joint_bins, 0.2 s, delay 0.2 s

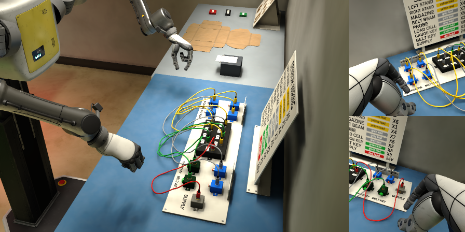R joints 89 86 -113 107 -114 19 -108, 584 -333 174, 4 34 -94, 99 -11 0, 11, tips 15 31 134, 17 70 136, 7 47 80, -11 43 71. L joints 58 89 -88 124 31 -30 97, 584 327 175, 3 -35 -94, -100 -8 0, 11, tips 15 -31 134, 16 -70 135, 7 -47 80, -11 -43 71. Torso joints 821. Base. Camera 908 -1108 926, -20 80 -57, 97 24 1

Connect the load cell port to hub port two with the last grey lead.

128 128 128 128 128 128 128 27 128 128 128 128 128 128 128 128 128 128 128 128 128 128 128 128 128 128 128 27 128 128 128 128 128 128 128 128 128 128 128 128 128 128 128 128
